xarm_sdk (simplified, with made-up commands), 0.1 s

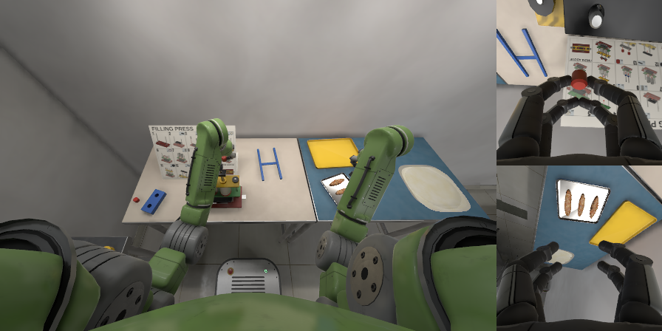R 443 -457 1139, 25 -43 -87, 87 50 0, 59, tips 19 -38 146, 18 37 146, -18 38 146, -18 -37 146. L 554 104 1095, 43 1 -90, -4 100 0, 18, tips 18 17 146, 18 -18 146, -18 -6 142, -18 6 142. Base. Camera 104 -1 1666, 56 0 -83, -1 -100 0
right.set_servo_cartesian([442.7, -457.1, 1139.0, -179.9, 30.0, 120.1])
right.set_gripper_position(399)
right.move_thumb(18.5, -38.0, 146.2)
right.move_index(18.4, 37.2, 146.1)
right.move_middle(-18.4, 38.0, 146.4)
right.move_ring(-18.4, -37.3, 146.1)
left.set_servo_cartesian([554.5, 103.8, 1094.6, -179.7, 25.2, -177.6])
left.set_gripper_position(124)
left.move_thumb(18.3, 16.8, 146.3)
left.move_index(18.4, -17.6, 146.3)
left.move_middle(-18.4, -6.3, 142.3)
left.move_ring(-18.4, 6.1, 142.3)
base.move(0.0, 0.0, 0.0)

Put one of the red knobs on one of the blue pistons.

right.set_servo_cartesian([442.8, -457.2, 1139.0, -179.9, 30.0, 120.1])
right.set_gripper_position(401)
right.move_thumb(18.5, -37.6, 146.2)
right.move_index(18.4, 37.6, 146.1)
right.move_middle(-18.4, 37.4, 146.4)
right.move_ring(-18.4, -37.6, 146.2)
left.set_servo_cartesian([522.7, 146.7, 1126.0, -179.8, 24.7, -175.6])
left.set_gripper_position(24)
left.move_thumb(18.3, 4.7, 141.4)
left.move_index(18.4, -0.6, 140.1)
left.move_middle(-18.4, -0.8, 140.3)
left.move_ring(-18.4, 1.0, 139.8)
base.move(-0.1, 0.0, 0.0)
